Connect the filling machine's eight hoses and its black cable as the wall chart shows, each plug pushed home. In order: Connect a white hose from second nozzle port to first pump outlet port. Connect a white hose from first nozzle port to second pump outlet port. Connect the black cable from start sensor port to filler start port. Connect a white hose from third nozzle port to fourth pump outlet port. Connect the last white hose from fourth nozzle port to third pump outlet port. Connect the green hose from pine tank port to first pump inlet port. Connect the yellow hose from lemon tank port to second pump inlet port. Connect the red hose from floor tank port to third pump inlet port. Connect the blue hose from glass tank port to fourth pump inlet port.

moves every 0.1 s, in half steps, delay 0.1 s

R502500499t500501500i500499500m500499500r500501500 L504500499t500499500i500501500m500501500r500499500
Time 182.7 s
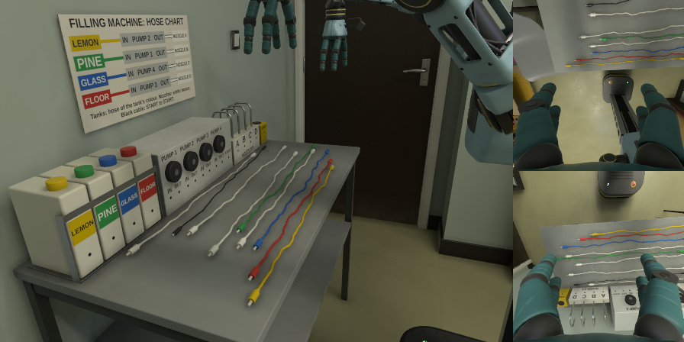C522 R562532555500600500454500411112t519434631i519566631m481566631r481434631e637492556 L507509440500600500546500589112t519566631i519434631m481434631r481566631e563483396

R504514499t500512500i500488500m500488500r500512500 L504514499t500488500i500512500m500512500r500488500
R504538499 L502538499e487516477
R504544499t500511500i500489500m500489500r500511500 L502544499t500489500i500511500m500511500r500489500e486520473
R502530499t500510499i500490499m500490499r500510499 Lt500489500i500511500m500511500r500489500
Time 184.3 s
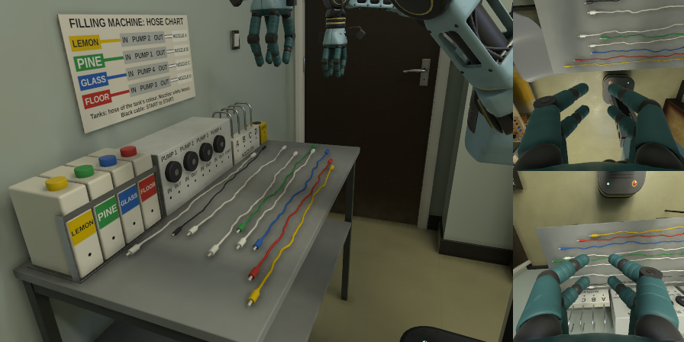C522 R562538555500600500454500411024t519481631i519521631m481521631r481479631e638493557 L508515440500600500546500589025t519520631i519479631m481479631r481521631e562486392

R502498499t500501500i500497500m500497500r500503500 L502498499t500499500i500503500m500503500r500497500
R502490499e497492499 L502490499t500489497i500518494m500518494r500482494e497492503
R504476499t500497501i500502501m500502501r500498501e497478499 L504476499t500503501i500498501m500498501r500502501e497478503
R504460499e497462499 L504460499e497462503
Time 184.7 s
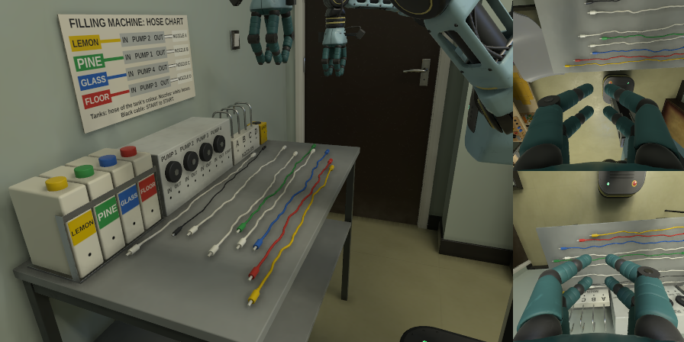C522 R562536555500600500454500411019t519482631i519518631m481518631r481482631e638492557 L508513440500600500546500589006t519512629i519490628m481490628r481510628e562484392

R504446499e497452497 L504444499t500506502e498452507
R502436499e494446496 L504434499i500495502m500495502r500505502e498448511
R502438499e494448496 L502438499e497448510
R502444499e495448498 L502444499e498448507
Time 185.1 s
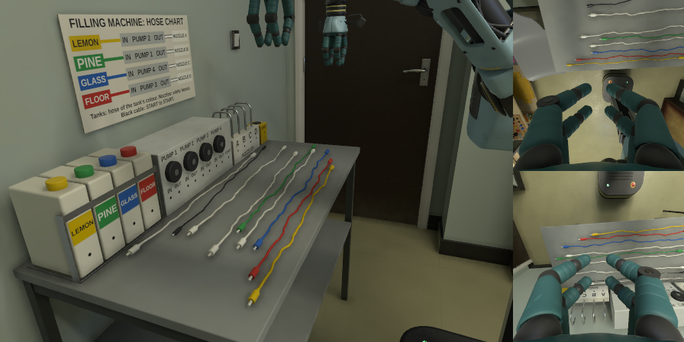C522 R562526555500600500454500411020t519482631i519518631m481518631r481482631e638483557 L508503440500600500546500589020t519518631i519482631m481482631r481518631e562476392

R502446499e496448500 L502446499e498448505
R502446499e496448500 L504446499e499448503
R504446499e496448500 L504446499e497448503
R504448499e497448499 L504448499e499448503
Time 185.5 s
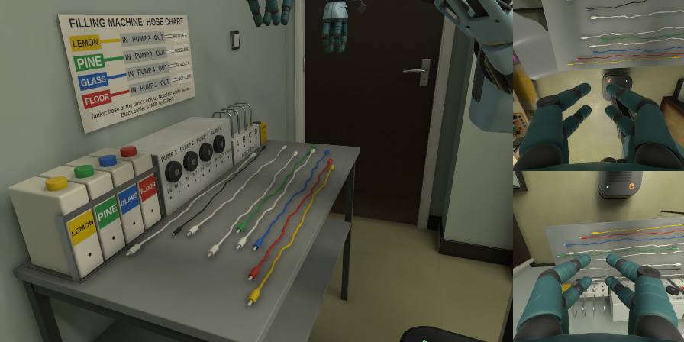C522 R562517555500600500454500411020t519482631i519518631m481518631r481482631e638474557 L508494440500600500546500589020t519518631i519482631m481482631r481518631e562467392

R504446499e497448499 L504446499e498448505
R502448499e496450500 L504448499e498448505
R502454499e496452501 L502456499e498450501
R502470499e497462503 L502470499e497460497
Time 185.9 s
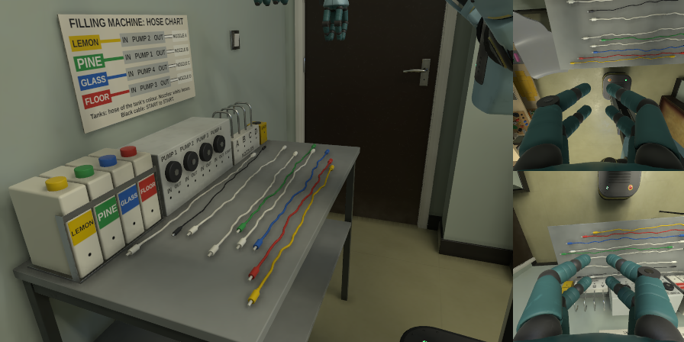C522 R562508555500600500454500411020t519482631i519518631m481518631r481482631e638465557 L508485440500600500546500589020t519518631i519482631m481482631r481518631e562457392

hold
hold
hold
hold
L504500500
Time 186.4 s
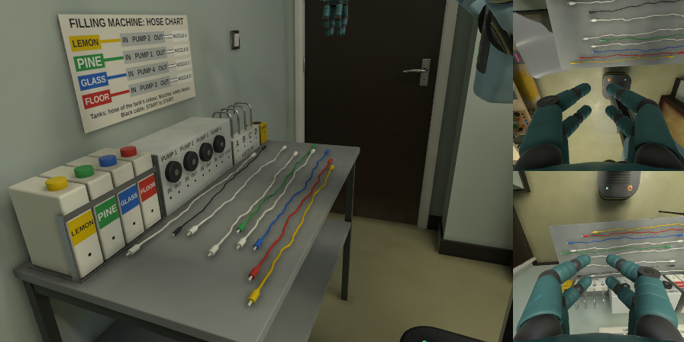C522 R562507555500600500454500411020t519482631i519518631m481518631r481482631e638462558 L508484440500600500546500589020t519518631i519482631m481482631r481518631e562454391

L502508506504502499500
L496526518510508498500
L491552538518514496500
L489580557527520492500
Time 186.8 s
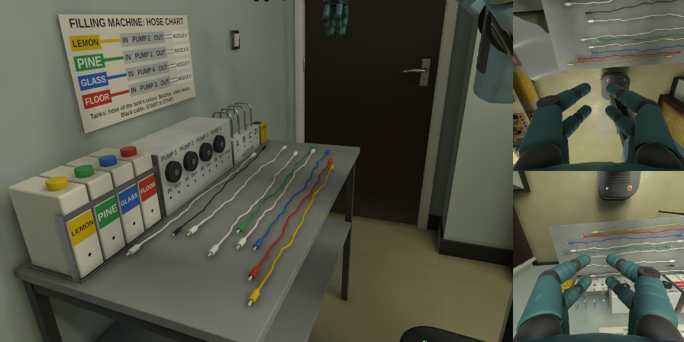C522 R562507555500600500454500411020t519482631i519518631m481518631r481482631e638462557 L507488443501600504549495587020t519518631i519482631m481482631r481518631e560456391

L490602576539522490500e464546490
L496620591549524488500e460558483
L506630602561522486500e457570476
L518636611571518484500e456584467
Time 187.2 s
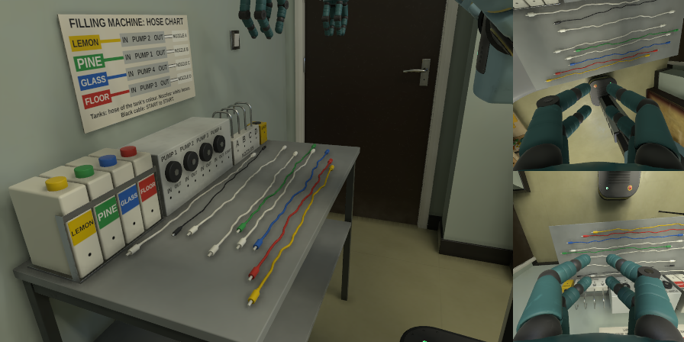C522 R562507555500600500454500411020t519482631i519518631m481518631r481482631e638462557 L506507458511595528559471575020t519518631i519482631m481482631r481518631e554465389

L527634612579508483500e460594461
L531626606584494484500
L529614594585478483500
L521602573582462485500
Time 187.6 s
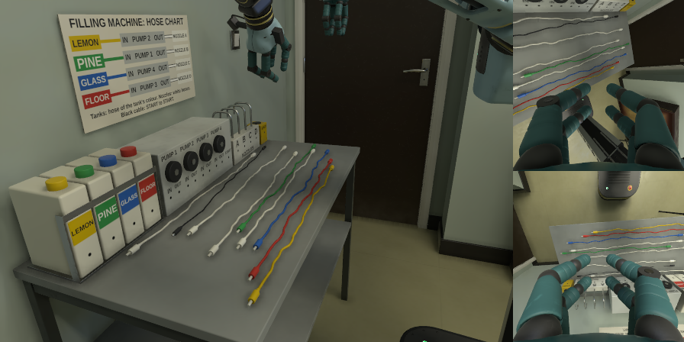C522 R562507555500600500454500411020t519482631i519518631m481518631r481482631e638462557 L510527476520576562557439556020t519518631i519482631m481482631r481518631e549477384

L508596544574444485500
L492590514565420474500
L469570492556390428500
L445554473555368367500
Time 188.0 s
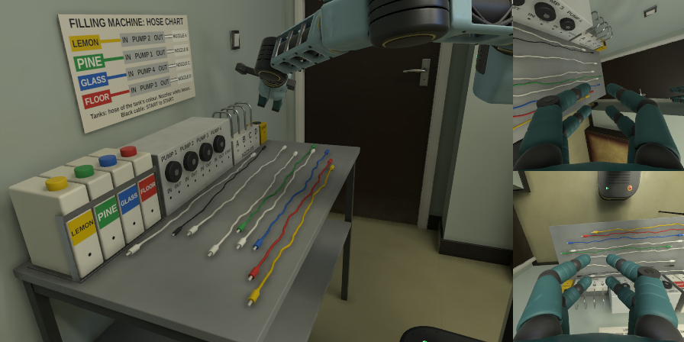C522 R562507555500600500454500411020t519482631i519518631m481518631r481482631e638462557 L509543485494538592521410538020t519518631i519482631m481482631r481518631e549500370

L434560454558358318500
L440590431558358299500
L464626409551360298500e529566470
L489652389530362316500e526556478
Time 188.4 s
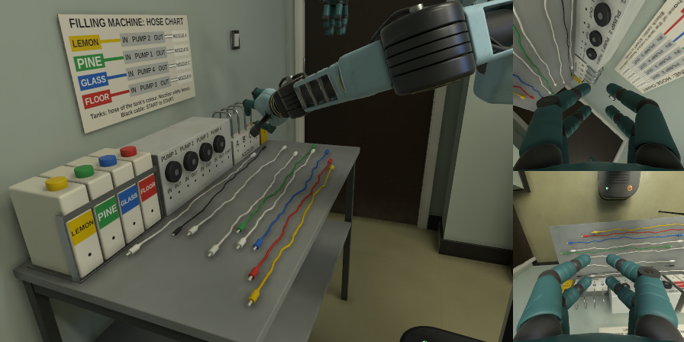C522 R562507555500600500454500411020t519482631i519518631m481518631r481482631e638462557 L497557475456537582417448480020t519518631i519482631m481482631r481518631e553512364

L508662378496376352500e515540490
L523652372465402389500e501520504
L542628378446428413500e494514513
L560602386442446424500e489506517
